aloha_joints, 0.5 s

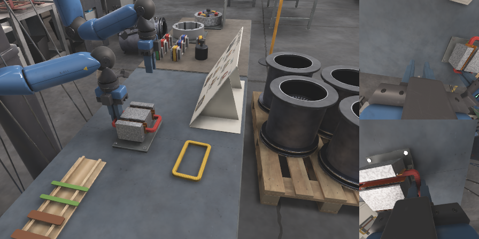R joints -33 -11 106 -1 -94 131, 322 -61 69, 2 -1 -100, -99 14 -2, 11. L joints -11 -1 113 0 -113 4, 413 148 166, 0 0 -100, -13 -99 0, 25. Torso joints 800. Base. Camera 640 -744 583, -10 79 -60, 99 11 -3
[-0.199, -0.012, 1.979, 0.003, -1.970, 0.065, 0.27, -0.580, -0.199, 1.857, -0.015, -1.644, 2.287, 0.12, 0.800, 0.000, 0.000, 0.000]

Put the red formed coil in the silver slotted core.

[-0.199, -0.012, 1.979, 0.003, -1.970, 0.065, 0.27, -0.584, -0.202, 1.861, -0.020, -1.640, 2.290, 0.24, 0.800, 0.000, 0.000, 0.000]
